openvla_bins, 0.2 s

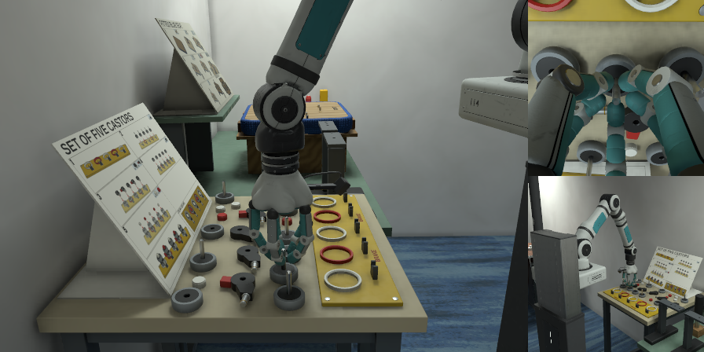R 34 131 724, 4 95 31, -83 21 -51, 19, tips 0 -17 147, 17 -5 147, 11 14 147, -10 14 147, -18 -5 147. Base. Camera 399, -4 -95 -31

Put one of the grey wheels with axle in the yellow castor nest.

128 130 129 128 128 128 15 128 130 128 126 128 128 126 126 128 130 126 128 130 128 128 128 128 128
